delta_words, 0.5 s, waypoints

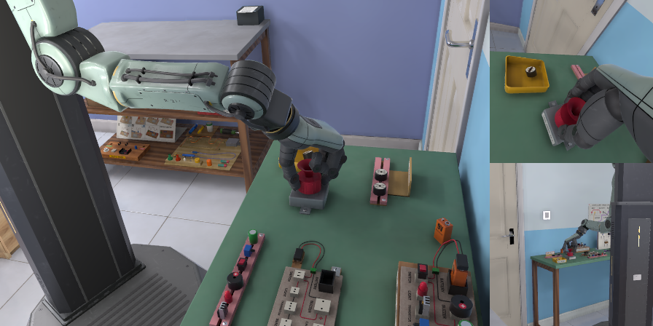R 76 479 685, -4 100 9, 92 0 40, 36, tips 19 28 148, 31 83 150, 8 84 149, -14 51 68. Base. Camera 529, -5 53 84, 100 10 0

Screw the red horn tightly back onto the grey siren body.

R right 1 cw 33 close 14t505538486i497480494m500482493r500499500 B500500500
